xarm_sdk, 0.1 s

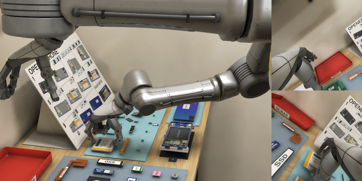R 595 -313 21, 1 0 -100, 100 -4 1, 34, tips 14 16 127, 17 86 129, 7 47 77, -11 43 68. L 673 -26 310, 0 0 -100, -100 0 0, 104, tips 9 10 133, 25 -112 135, 6 -113 135, -11 -113 131. Base. Camera 195 876 736, 22 -89 -39, -97 -23 -2
right.set_servo_cartesian([595.3, -312.7, 20.9, 179.2, 0.1, 87.7])
right.set_gripper_position(278)
right.move_thumb(13.6, 16.1, 127.3)
right.move_index(16.7, 85.8, 129.1)
right.move_middle(7.0, 46.7, 76.5)
right.move_ring(-10.7, 43.5, 68.2)
left.set_servo_cartesian([672.8, -26.0, 310.0, 179.9, 0.1, -89.9])
left.set_gripper_position(850)
left.move_thumb(8.8, 9.9, 133.1)
left.move_index(24.9, -112.5, 134.8)
left.move_middle(6.5, -112.6, 135.3)
left.move_ring(-11.4, -113.2, 131.3)
base.move(0.0, 0.0, 0.0)

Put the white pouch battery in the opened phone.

right.set_servo_cartesian([595.5, -312.8, 25.5, 179.3, 0.1, 87.7])
right.set_gripper_position(149)
right.move_thumb(13.5, 21.5, 126.9)
right.move_index(16.7, 80.9, 128.6)
right.move_middle(7.0, 46.7, 73.5)
right.move_ring(-10.7, 43.5, 66.0)
left.set_servo_cartesian([673.1, -26.1, 309.7, 179.8, 0.1, -89.9])
base.move(0.1, 0.0, 0.0)
